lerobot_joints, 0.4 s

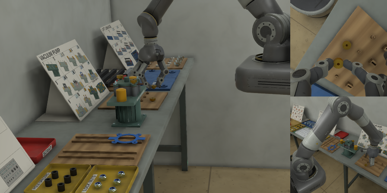R joints 17 35 5 104 -17 49 -69, 584 -123 78, -1 0 -100, 69 72 -1, 20, tips 0 -23 176, 30 108 169, 0 20 178, -30 108 169. Torso joints 724. Base. Camera -160 1557 541, 41 -87 -27, -91 -41 -6
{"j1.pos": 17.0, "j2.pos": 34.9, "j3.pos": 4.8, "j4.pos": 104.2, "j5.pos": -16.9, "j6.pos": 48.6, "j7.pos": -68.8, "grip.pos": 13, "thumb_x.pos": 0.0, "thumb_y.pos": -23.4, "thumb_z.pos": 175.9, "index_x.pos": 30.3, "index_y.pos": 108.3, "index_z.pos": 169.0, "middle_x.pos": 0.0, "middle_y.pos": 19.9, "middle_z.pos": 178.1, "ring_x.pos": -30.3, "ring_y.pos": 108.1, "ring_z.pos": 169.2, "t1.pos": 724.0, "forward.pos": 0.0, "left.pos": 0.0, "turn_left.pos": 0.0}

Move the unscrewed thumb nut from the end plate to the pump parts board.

{"j1.pos": 16.6, "j2.pos": 39.4, "j3.pos": 3.5, "j4.pos": 104.5, "j5.pos": -14.9, "j6.pos": 42.2, "j7.pos": -63.4, "grip.pos": 3, "thumb_x.pos": 0.0, "thumb_y.pos": -18.8, "thumb_z.pos": 174.5, "index_x.pos": 30.3, "index_y.pos": 107.9, "index_z.pos": 169.2, "middle_x.pos": 0.0, "middle_y.pos": 14.3, "middle_z.pos": 176.0, "ring_x.pos": -30.3, "ring_y.pos": 107.8, "ring_z.pos": 169.4, "t1.pos": 724.0, "forward.pos": 0.1, "left.pos": 0.0, "turn_left.pos": 0.0}
